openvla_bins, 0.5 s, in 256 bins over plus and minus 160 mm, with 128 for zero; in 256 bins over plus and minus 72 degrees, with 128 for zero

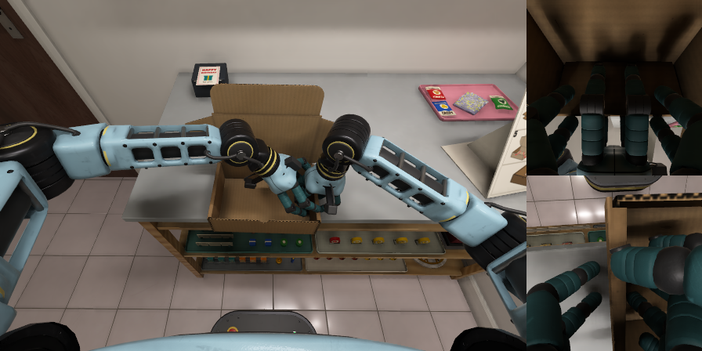R 124 64 578, -9 57 82, -99 -9 -4, 27, tips 18 -22 131, 19 21 131, -19 21 131, -19 -22 131. L 104 39 543, 68 45 58, 4 -82 58, 78, tips 19 48 131, 19 -47 131, -19 -47 131, -19 48 131. Base. Head 1 55. Camera 1341, 0 -58 -82

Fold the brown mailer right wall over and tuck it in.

128 128 129 128 128 128 40 128 132 128 128 124 128 128 124 128 128 132 128 118 116 113 128 128 128 180 128 128 128 128 128 128 128 128 128 128 127 127 128 128 128 128 128
